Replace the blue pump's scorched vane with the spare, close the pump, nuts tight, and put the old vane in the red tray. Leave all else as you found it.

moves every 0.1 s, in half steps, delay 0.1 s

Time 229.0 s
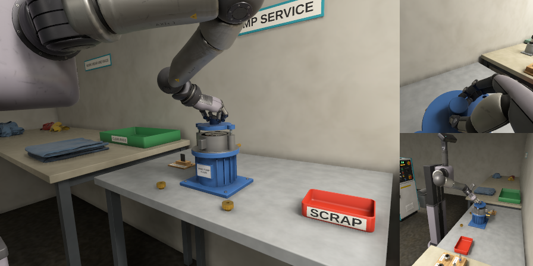C509 R509517438510571570599500485024t512521604i519557605m505557605r492534550e515460351

R445462524
R418468538t503515496r500501498e499490587
R392476550
R381484556
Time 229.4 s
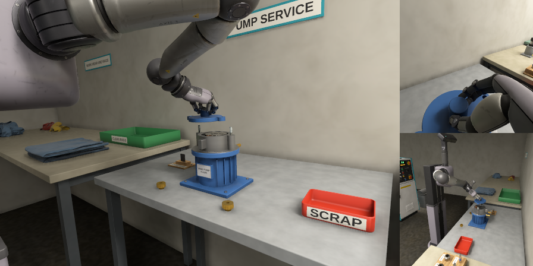C509 R501511442511571570599500485024t512521604i519557605m505557605r492535548e515457358

R376494558
R374504558
R376518558500498500500
R380534556e423506643
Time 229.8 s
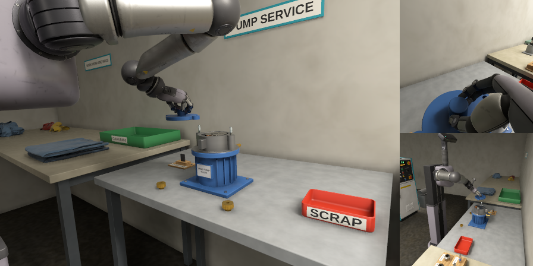C509 R481511452511571570599500485024t512521604i519557605m505557605r492535547e511457382

R390556551e408494636
R406578546e403502620
R430600536
R452616526
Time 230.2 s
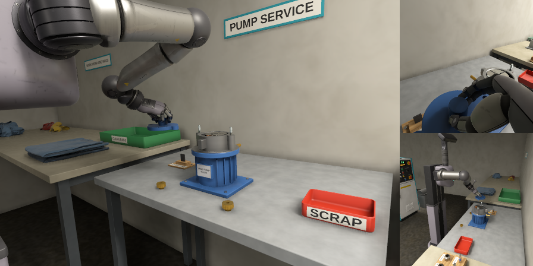C509 R463521461510571570599500485024t512521604i519557605m505557605r492535547e497458405

R475626514
R491630505
R502630499
R508626498
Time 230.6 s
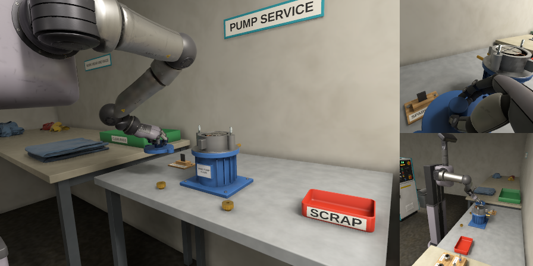C509 R459539463510571570599500485024t512521604i519557605m505557605r492535547e487470413

R509608495
R507586496
R503560495
R499542496
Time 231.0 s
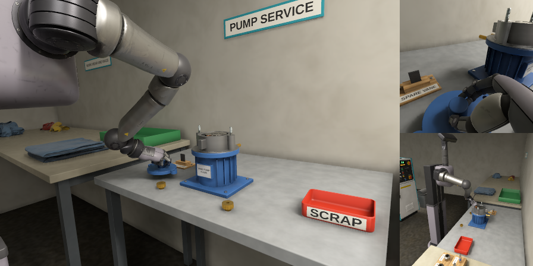C509 R460559463510571570599500486024t512521604i519557605m505557605r492535547e483482414

hold
R499510498
hold
hold
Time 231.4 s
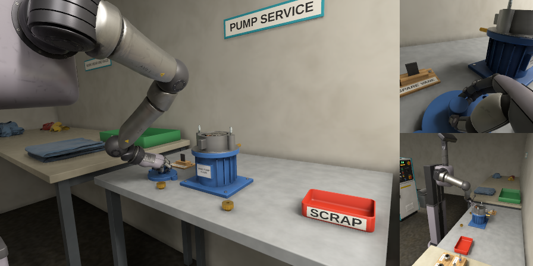C509 R460565463510571570599500486024t512521604i519557605m505557605r492535547e481485413

hold
R497496499
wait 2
Rt503515496m499493497r500501500
R499496498
hold
R499496498
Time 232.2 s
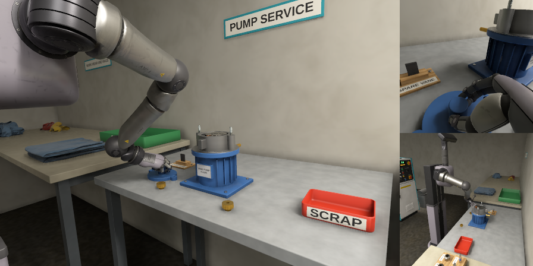C509 R460565463510571570599500486024t513521604i519557605m504556605r492536547e481485413

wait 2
R497498499t501507498i500496499m500497499
Rt499500500i500499500m500499500
Rt500499500i500502500m500502500
R499496498t501498500i500503500m500503500
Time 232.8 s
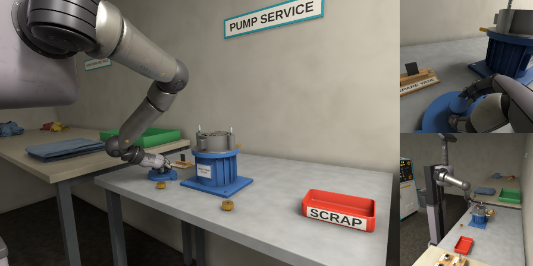C509 R460565463510571570599500486025t512519604i519557605m504556605r492536547e481485413

R498484494t501497500i500504500m500504500
R499470490t501492500i500508500m500508500r500499502
R497456484t500493500m500508500r500499504
R496446480m501506500r500499504
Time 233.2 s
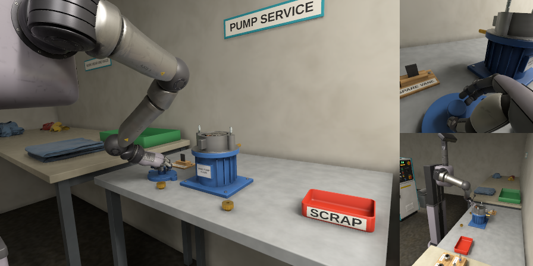C509 R460563462510571570599500486031t513517604i520561605m504560605r492536547e482484413

R496448480r500499505
R496456482r500499504
R498472488r500499504
R498486494
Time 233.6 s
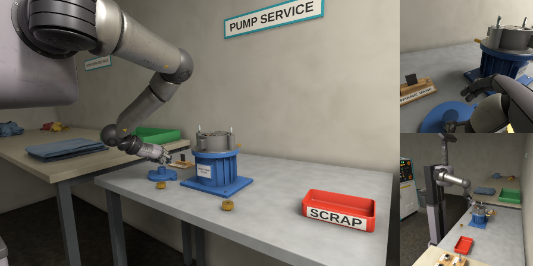C509 R460554459510571570599501486044t513511604i519567605m505567605r492534553e485478413

hold
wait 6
Ri500502500
Rt500495501i499507501m499492497
R500500500t500488501i497514501m499476483
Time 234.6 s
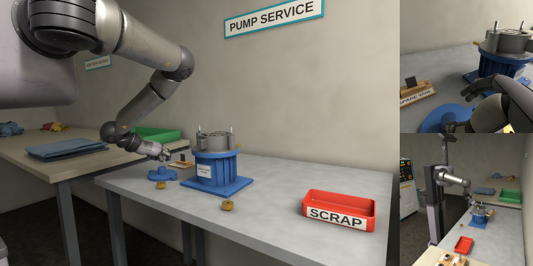C509 R460553458510571570599500486045t513511604i519567605m505567605r492534556e486477413

Rt500482500i495518499m500471467
Rt500484498i494514497m500480464
Rm501492478
hold
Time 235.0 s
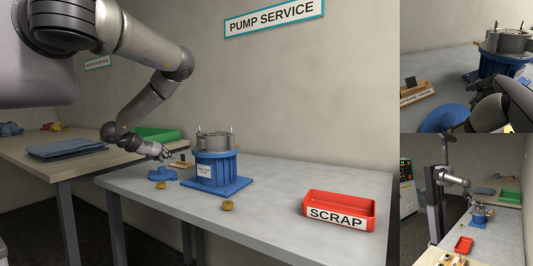C509 R460553459510571570599500486054t513496605i516585606m504540580r492534556e486477413

Rm500500496
hold
Rm500500497
hold
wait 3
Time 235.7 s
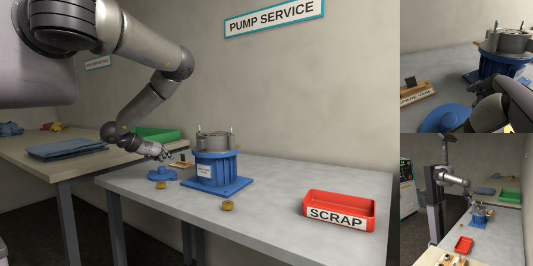C509 R460553459510571570599500486059t513490603i513585605m505536562r492534556e486477413

hold
R500478500494504500500t500508501i500496500
R503456497485510501500t500516501i500488500
R515426493474520504500t500515501e526454489
R529408484463526508500t500512500e536426482
R548400474458532512500t500512500i500492499
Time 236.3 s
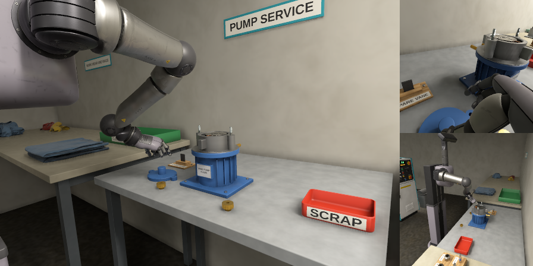C509 R461547458513575564598500481040t513503605i513574606m505536562r492534556e487474412

R566404464454534515500t500513500i500488500e541390463
R580416455455534517500t500511500i500487500e544398450
R589426450456534519500t500509500i500488500
R594436446457534523500t500509500i500489500e548430427
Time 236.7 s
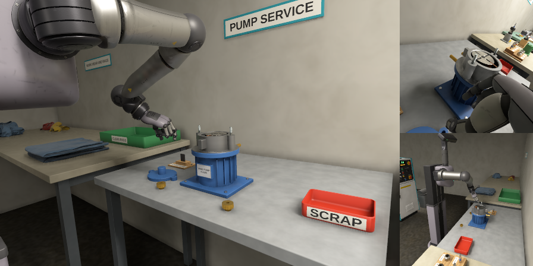C509 R471532452516590541593500463021t513516605i513563605m505536562r492534556e495458407

R599444442458534524500t500501500i500498500e541440427
R603452443458536526500t500505499i501494499m500500498r500500498
R603460441459536528500t500502500i500499500m500501500r500501500e531464433
R597468443470528523500t500504499i500495499r500500499e525464435
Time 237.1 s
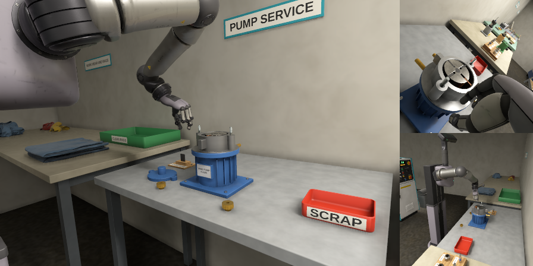C509 R485524444511598518585500448011t513522605i513555605m505536562r492534556e502447395

R586478449482516514500t500502500i500499500m500500501r500500501
R558496464t500503499i500498499
R531514479t500504499i500497499m500500498r500500498
R512518492t500501500i500501500m500500501r499500500
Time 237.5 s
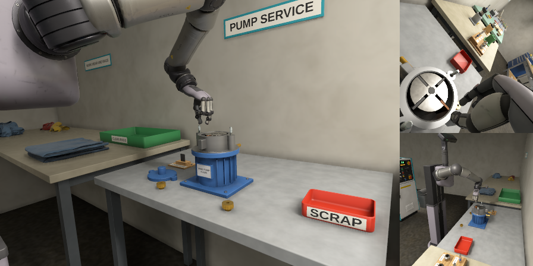C509 R501519434500600501577501436006t513526604i513552605m505537562r492534555e506443385

Rt500503500i500498500m500500499r500500499
Ri500498500m500500497r500500498
Rt500503499m500500497
Rt499497501i499503501m500500502r500500502
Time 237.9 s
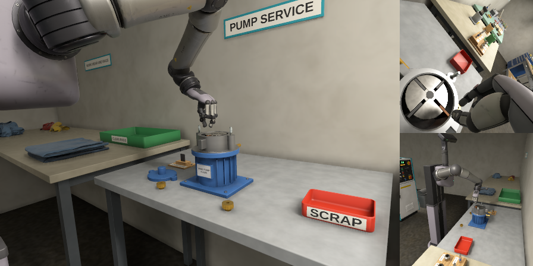C509 R504521432500600500577500436002t513529604i513549604m505537560r492534554e507444384

Rm500500502
R496508501m500500502
R495526504i500501500m500500501
R495538504
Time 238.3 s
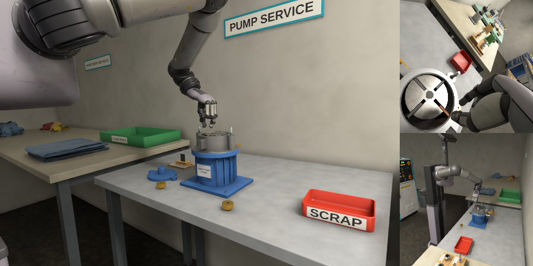C509 R504522432500600500577500436005t512527605i513552605m505537561r492534555e507444384

R495538504
R497532503
R496526501
R498520501
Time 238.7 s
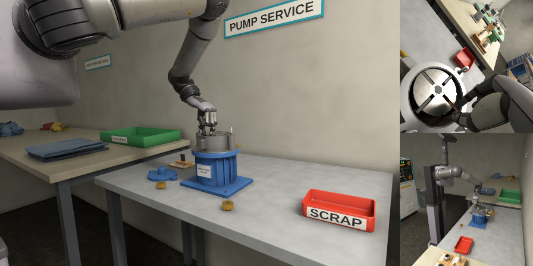C509 R504528433500600500577500436006t512526605i513552605m505537562r492534556e507447387

hold
Rt500499500
hold
hold
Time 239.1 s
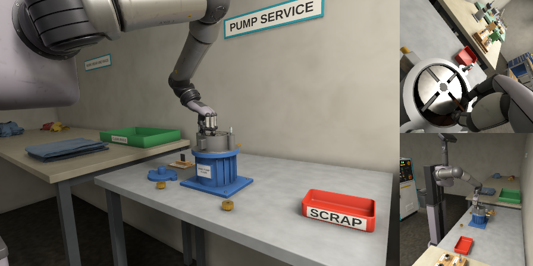C509 R504531433500600500577500436005t513527605i513552605m505537562r492534556e507449388

Rt499505500i500496500
hold
Rt500505500i501496500
Rt500505500i500496500
Rt500505500i500496500
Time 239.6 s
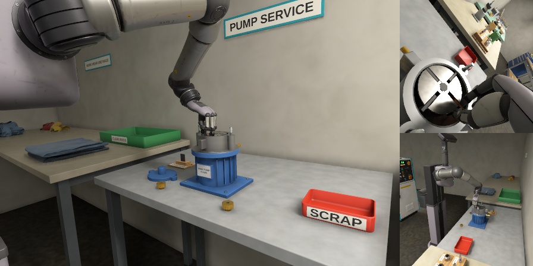C509 R504531433500600500577500436000t512532605i514548605m505537562r492534556e507449388

Rt500505500i500495500
Rt501504499i501497499r500500499
Rt501506497i501494497m500500498r500500498
R498492501m500500497r500500497
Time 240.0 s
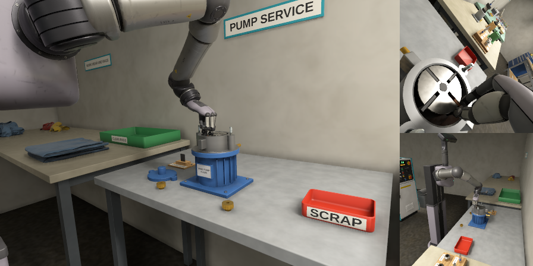C509 R504530433500600500577500436000t513534605i514547606m505537562r492534555e507449388

R498478501t500509498i501492498
R498464501m500500497r500500498
R496456499t501508498r500500498
R496452499
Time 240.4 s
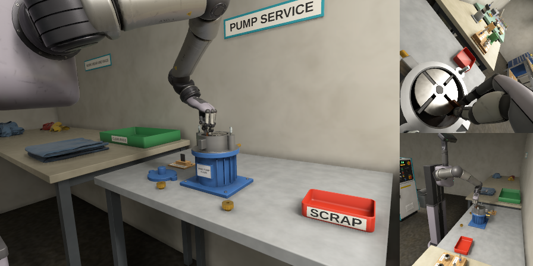C509 R504527433500600500577500436000t512534605i513547606m505537558r492534552e506447387

R496450499m500500498r500501498
R498450501
R498454501
R498464501
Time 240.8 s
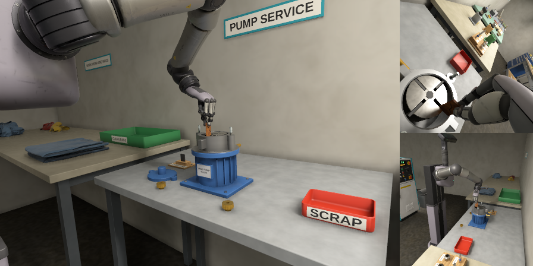C509 R504519433500600500577500436000t512534605i513546606m505537556r492535550e506443385

R497478499
hold
hold
hold
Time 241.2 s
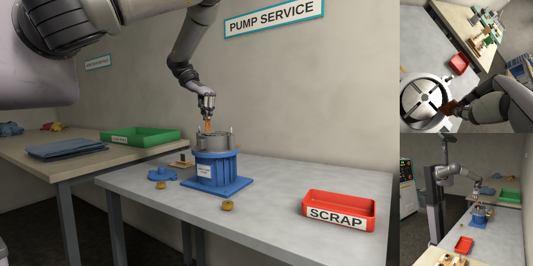C509 R504516433500600500577500436000t512534605i513546606m505537556r492535550e506441383

R491482492
R491470478503504497500e499476477
R515474449514518485500e505466450
R546492422525534473500
R575514408529540467500
